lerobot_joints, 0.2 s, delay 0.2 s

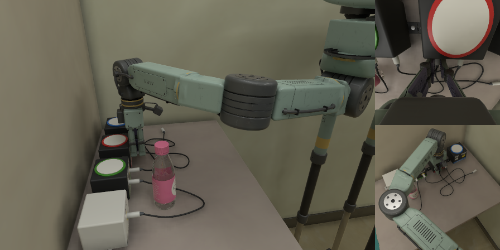R joints -24 99 92 86 82 89 122, 764 -192 52, 0 0 -100, -8 -100 -1, 11. Torso joints 589. Base. Camera 792 509 464, -24 -87 -43, -96 27 -1
{"j1.pos": -23.5, "j2.pos": 98.5, "j3.pos": 91.6, "j4.pos": 86.3, "j5.pos": 81.6, "j6.pos": 89.2, "j7.pos": 121.9, "grip.pos": 9, "t1.pos": 588.5, "forward.pos": 0.0, "left.pos": 0.0, "turn_left.pos": 0.0}

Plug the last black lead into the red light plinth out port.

{"j1.pos": -23.4, "j2.pos": 98.4, "j3.pos": 91.5, "j4.pos": 86.1, "j5.pos": 81.3, "j6.pos": 89.3, "j7.pos": 122.5, "grip.pos": 28, "t1.pos": 588.5, "forward.pos": 0.0, "left.pos": 0.0, "turn_left.pos": 0.0}
